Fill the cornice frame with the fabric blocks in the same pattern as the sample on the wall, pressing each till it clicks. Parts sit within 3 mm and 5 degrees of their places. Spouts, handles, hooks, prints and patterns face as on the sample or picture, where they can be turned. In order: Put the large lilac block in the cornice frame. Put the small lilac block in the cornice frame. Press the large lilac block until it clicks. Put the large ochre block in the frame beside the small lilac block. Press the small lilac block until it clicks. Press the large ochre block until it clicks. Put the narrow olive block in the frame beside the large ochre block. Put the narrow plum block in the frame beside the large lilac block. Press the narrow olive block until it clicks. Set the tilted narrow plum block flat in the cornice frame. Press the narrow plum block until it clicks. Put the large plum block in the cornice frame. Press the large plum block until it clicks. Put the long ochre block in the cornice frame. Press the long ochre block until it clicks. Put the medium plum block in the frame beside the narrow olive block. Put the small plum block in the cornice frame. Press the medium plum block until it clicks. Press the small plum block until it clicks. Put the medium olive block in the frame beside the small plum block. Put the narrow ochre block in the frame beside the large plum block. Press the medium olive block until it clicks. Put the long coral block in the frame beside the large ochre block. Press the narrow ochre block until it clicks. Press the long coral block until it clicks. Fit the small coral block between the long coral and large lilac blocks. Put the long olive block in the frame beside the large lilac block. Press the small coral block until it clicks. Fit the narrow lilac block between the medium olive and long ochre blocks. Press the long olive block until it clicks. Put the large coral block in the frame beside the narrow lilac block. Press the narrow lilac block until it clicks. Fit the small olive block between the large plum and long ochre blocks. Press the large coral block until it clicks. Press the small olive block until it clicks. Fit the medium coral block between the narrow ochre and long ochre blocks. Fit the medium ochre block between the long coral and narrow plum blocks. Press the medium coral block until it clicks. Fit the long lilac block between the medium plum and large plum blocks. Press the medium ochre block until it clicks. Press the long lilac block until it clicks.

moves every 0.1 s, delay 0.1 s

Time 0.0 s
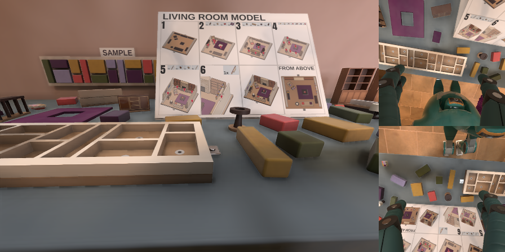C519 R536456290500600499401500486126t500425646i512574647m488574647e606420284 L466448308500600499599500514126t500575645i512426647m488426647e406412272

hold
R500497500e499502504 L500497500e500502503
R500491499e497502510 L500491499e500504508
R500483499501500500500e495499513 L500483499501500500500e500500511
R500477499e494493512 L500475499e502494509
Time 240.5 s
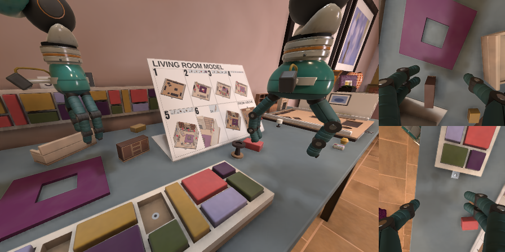C519 R548529311500600500428500570080t500451645i512548647m488548647e610442282 L435530326500600501420500560078t500548645i512453647m488453646e393449269

hold
hold
hold
hold
B503499500
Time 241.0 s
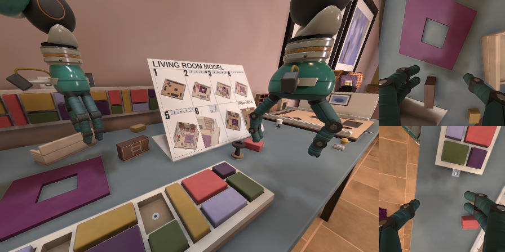C519 R548529311500600500428500570080t500451645i512548647m488548647e610443281 L435530326500600500420500560078t500548645i512453647m488453646e393449269

B513495500
B528490501
B542486501
B551483500
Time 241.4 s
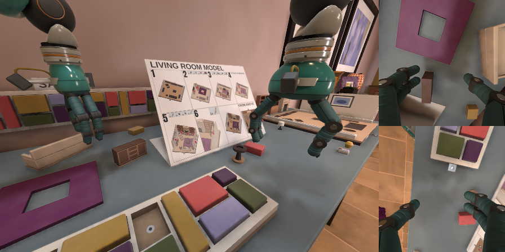C519 R548528312500600501428500570080t500451645i512548647m488548647e610443280 L436530326500600501420499560078t500548645i512453647m488453646e393450267

B555481500
B553482501
B547484501
B538487500
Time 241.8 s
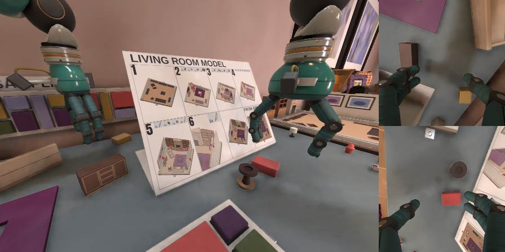C520 R548529311500600500428500570080t500451645i512548647m488548647e609442278 L435530326500600500420500560078t500548645i512453647m488453646e392449265

B525492500
B510497500
hold
hold
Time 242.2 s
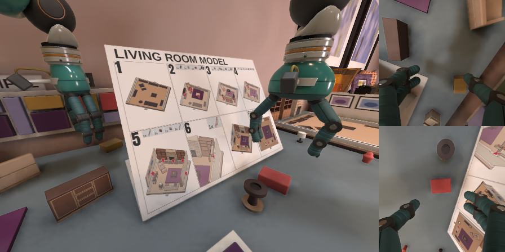C520 R548529311500600500428500570080t500451645i512548647m488548647e610442281 L435530326500600500420500560078t500548645i512453647m488453646e393449268

hold
hold
L500501502
hold
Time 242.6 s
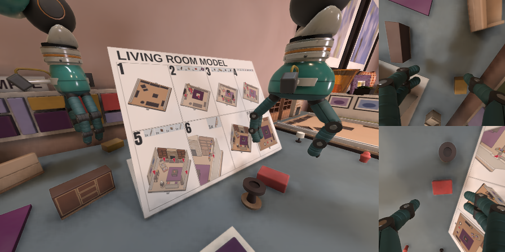C520 R548529311500600500428500570080t500451645i512548647m488548647e610443281 L435530326500600500420500560078t500548645i512453647m488453646e393449268

hold
hold
hold
R500510501500499500500 L499500508500491500500
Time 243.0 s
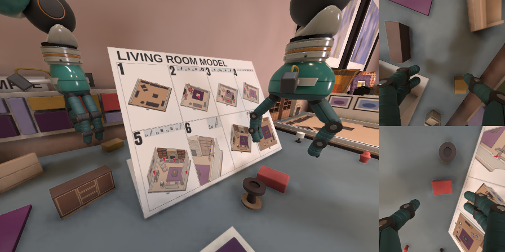C519 R548529311500600500428500570080t500451645i512548647m488548647e610443281 L435530326500600501420500560078t500548645i512453647m488453646e393449269

R500519501500498500500 L498500515500480500500
R500522501500498500500 L498501521500473500500
R499518501500498500500 L497502524500469499500
R500511500 L496502526500466499500
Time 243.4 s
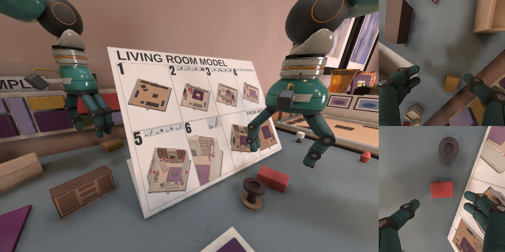C519 R548536312500600500427500568080t500451645i512548647m488548647e609445283 L435530333500600501406500533078t500548645i512453647m488453646e396450271

L496502526500465500500
L497502526500465500500
L497505526500466500500
L497510524500466500500
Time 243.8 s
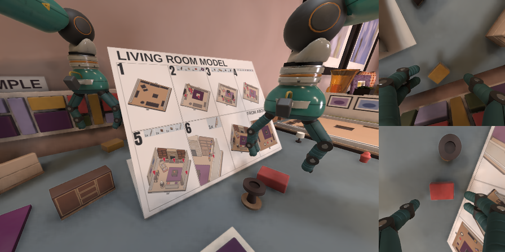C519 R548538312500600500426500568080t500451645i512548647m488548647e609447284 L433531345500600500402500481078t500548645i512453647m488453646e404454277

L497515520500467500500
L498516513500471499500
L499515507501478500500
L500510503501487500500
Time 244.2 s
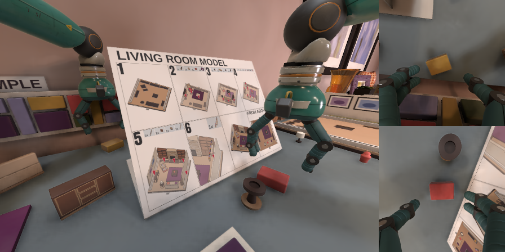C519 R548538312500600500426500568080t500451645i512548647m488548647e609447284 L432537352500600500420500440078t500548645i512453647m488453646e413460282

hold
hold
hold
R497512498t500505500i500496500m500496500 L503512500
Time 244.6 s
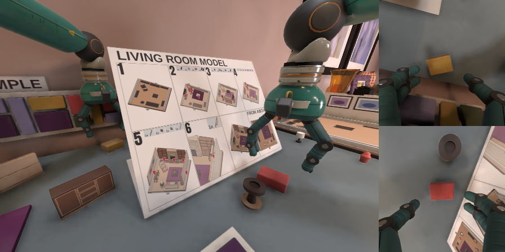C519 R548538312500600500426500568080t500451645i512548647m488548647e609447284 L432539352500600500425500434078t500548645i512453647m488453646e413462282

R496523497499500501500i500495500m500495500 L506524500499500500500
R497525498t500505500m500495500 L505527500
R499519500i500495500m500495500 L502519501
R500512499t500504500i500495500m500495500e495503504 L500511500
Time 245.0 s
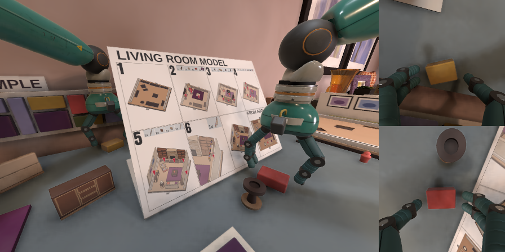C520 R547546311499600499426500568071t500456645i512543647m488543647e607451286 L434547352500600499425500434078t500548645i512453647m488453646e416467283

R500505499t500505500i500495500m500495500 L500505500
Rt500505500i500495500m500495500 L500502500
Rt500505500i500495500m500495500
Rt500505500i500495500m500495500
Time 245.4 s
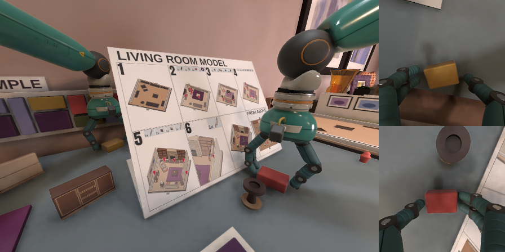C519 R547548311499600499426500568060t500461645i512538647m488538647e606451287 L434550352500600499425500434078t500548645i512453647m488453646e417469284

R500500500t500505500i500495500m500495500
Rt500500501i500495500m500495500
Rt500503500i500498500m500498500
Rt500510498i500494499m500494499
Rt500516496i500490498m500490498
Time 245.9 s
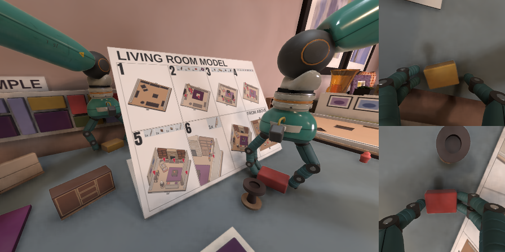C519 R547548311499600499426500568055t500462646i512534647m488534647e606451287 L434550352500600499425500434078t500548645i512453647m488453646e417469284

Rt500517497i500489498m500489498 Lt500496500i500504500m500505500
Rt500517496i500487497m500487497 Lt500488500i500512500m500512500
Li500512500m500512500
Lt500488500i500512500m500512500
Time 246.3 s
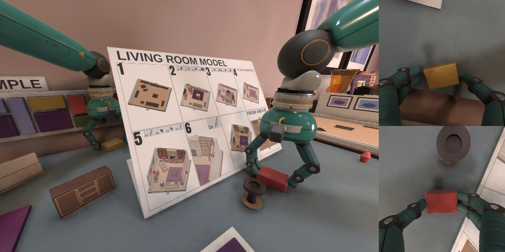C519 R547548311499600499426500568052t500465645i512534647m488534647e606451287 L434550352500600499425500434075t500547645i512454647m488455646e417469284

Lt500499500i500501500m500501500
Lt500495499i500504499m500502499
Lt500489498i500509499m500505499
Lt500485497i500513498m500509499
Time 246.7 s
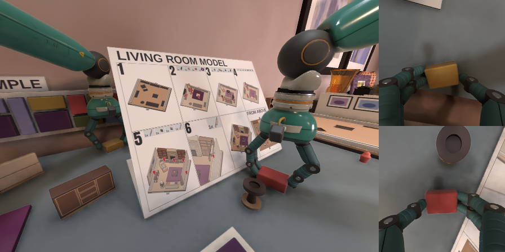C519 R547548311499600499426500568052t500465645i512534647m488534646e606451287 L434550352500600499425500434058t500538645i512461647m488465646e417469284

Lt500487498
Lt500484497i500517497m500511498
hold
hold
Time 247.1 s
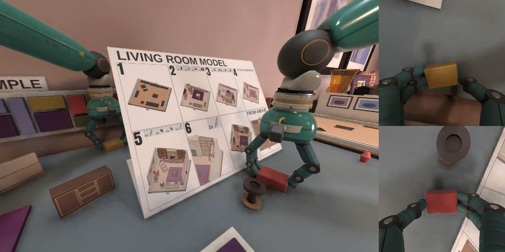C519 R547548311499600499426500568052t500465645i512534647m488534646e606451287 L434550352500600499425500434054t500536645i512462646m488467646e417469284

R500484500 L500482499i500516498
R498467499500501500500 L499465498500501500500
R489457496501507500500 L496460493501507500500
R478459491500512499500 L493469483500515501500
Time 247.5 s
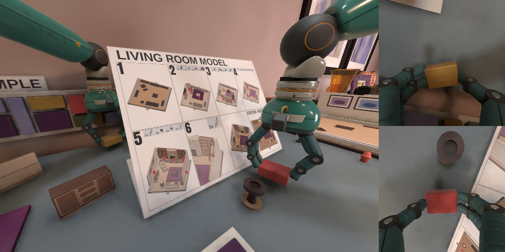C520 R546541311499600500427500568052t500465645i512534647m488534646e607448285 L434542352500600500424500435054t500536645i512462647m488468646e415464283

R468473487500514499500e480484509 L487477474500524501500e469473482
R464488486500515500500e473490514 L482484467500530500500e463476476
R468497486500513500500 L480491462499534500500
R475499489500509500500 L480495459499536500500
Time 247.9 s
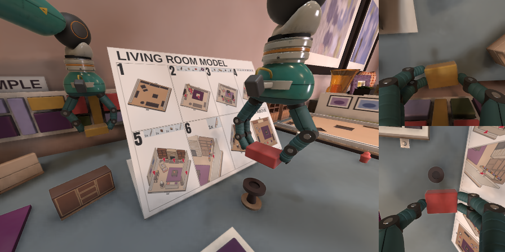C519 R534530306500600500442500581052t500465645i512534647m488534646e600442288 L429532342499600500407500462054t500536645i512462647m488468646e402453275

R487500494500505500500 L480498458500537500500
R496499499 L479499458500536500500
L479499458499536500500
L479500459499536501500
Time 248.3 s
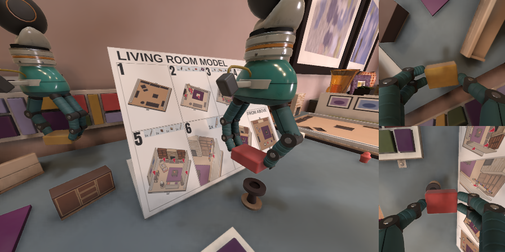C519 R528529303501600500449500586052t500465645i512534647m488534646e595442291 L420531324500600501401499516054t500536645i512462647m488468646e386449261

L479500458500537501500
L479500458500537500500
L479500460499535500500e481495463
L481500463499533501500
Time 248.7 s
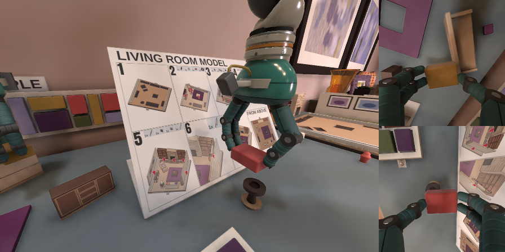C519 R528529303500600500449500586052t500465645i512534647m488534646e595442291 L410530306500600501424499565054t500536645i512462647m488468646e374447245

L484499468499528501500
R500500500 L487499475499522500500
L493500486500513500500
L498500496500504500500
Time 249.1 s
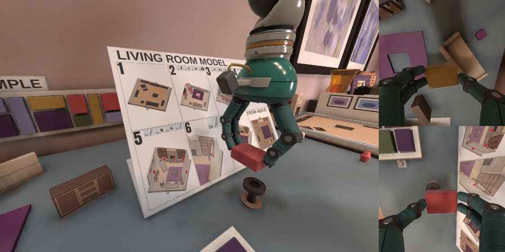C519 R528529303500600500449500586052t500465645i512534647m488534646e595441291 L404530293499600500454499589054t500536645i512462647m488468646e368446231

hold
hold
hold
hold
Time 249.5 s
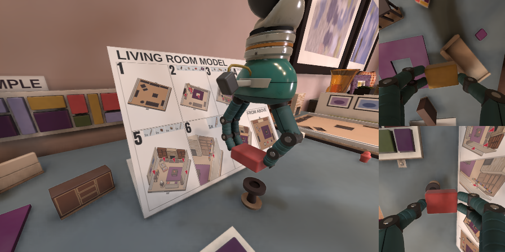C519 R528529303500600500449500586052t500465645i512534647m488534646e595442291 L403530291500600500460500592054t500536645i512462647m488468646e368446230

B499499503
B496494513
B492487528
B489479543
B486473554
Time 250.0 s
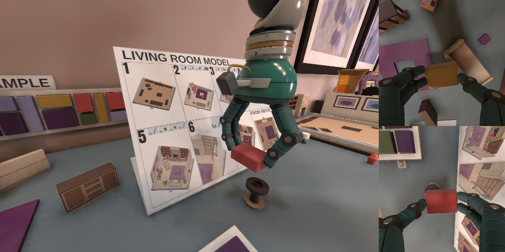C520 R528529303501600500449500586052t500465645i512534647m488534646e596441291 L403530291500600500460500592054t500536645i512462647m488468646e368446230

B484469563
L501500500 B483466569
B482465573
B482465572
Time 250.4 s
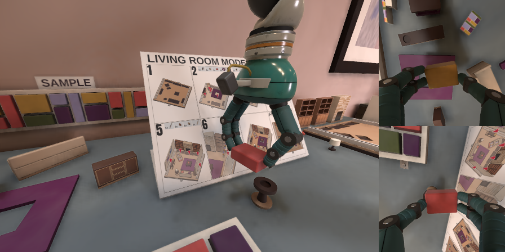C519 R528529303501600500449500586052t500465645i512534647m488534646e595442291 L403530291500600500460500592054t500536645i512462647m488468646e368446230

B483467569
B485470562
B487475553
B490481541
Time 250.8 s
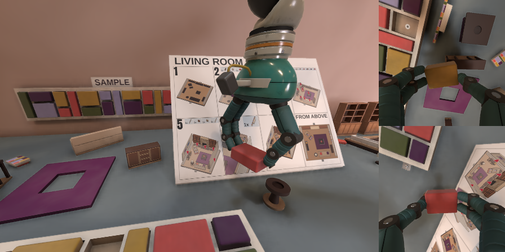C519 R528529303500600500449500586052t500465645i512534647m488534646e595442292 L403530291500600501460499592054t500536645i512462647m488468646e367446230

B493487527
B497494512
hold
hold
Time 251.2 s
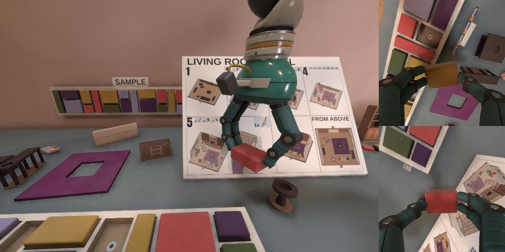C519 R528529303500600500449500586052t500465645i512534647m488534646e595442292 L403530291500600501460499592054t500536645i512462647m488468646e367446230

hold
hold
hold
hold
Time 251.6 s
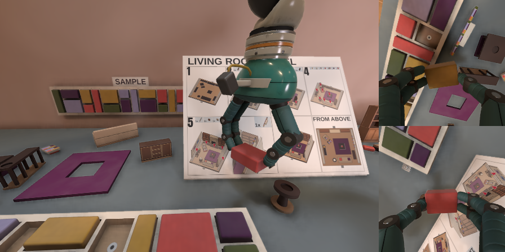C519 R528529303500600500449500586052t500465645i512534647m488534646e595442291 L403530291500600500460500592054t500536645i512462647m488468646e368446230

hold
R485500493500504500500
R468500485499508500500
R455500480498511500500
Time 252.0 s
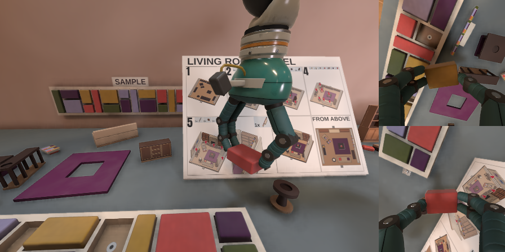C519 R523529301500600500453500588052t500465645i512534647m488534646e593442292 L403530291500600500460500592054t500536645i512462647m488468646e368446230

R448501477498513500500e448498516
R444501475499514500500e442497513
R444501475499514500500e442500509
R444500475498515501500e443502504
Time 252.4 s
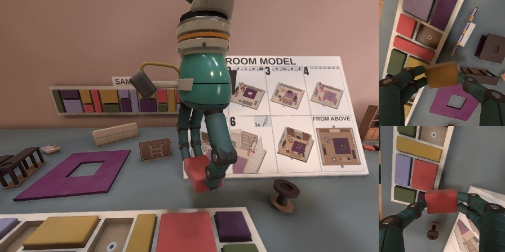C519 R501529291501600497470503595052t500465645i512534647m488534646e572441299 L403530291500600500460500592054t500536645i512462647m488468646e368446230

R446502475498514500500e444502500
R452504478499512500500
R461508482499511500500
R473512488499509501500
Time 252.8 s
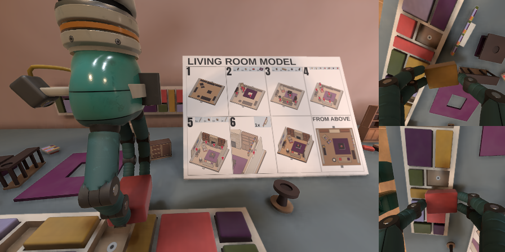C519 R481530283501600495488505599052t500465645i512534647m488534646e547442300 L403530291500600500460500592054t500536645i512462647m488468646e368446230

R485516493499506501500
R494512497
R498504499500501500500
R500500500
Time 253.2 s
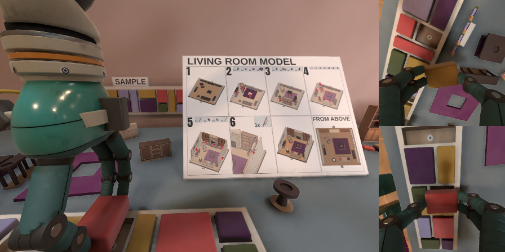C519 R473536279500600494497506600052t500465645i512534647m488534646e539447299 L403530291500600500460500592054t500536645i512462647m488468646e368446230

hold
hold
hold
R500503500
R501507500499500501500
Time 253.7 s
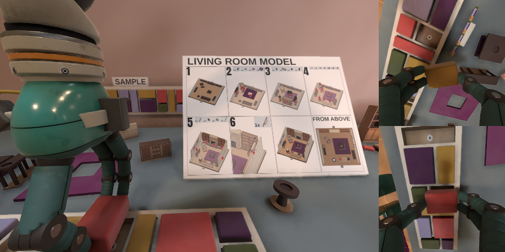C519 R473536279500600494498506600052t500465645i512534647m488534646e538447299 L403530291500600500460500592054t500536645i512462647m488468646e368446230

R501512500
R500514500
R500514499
R500512500
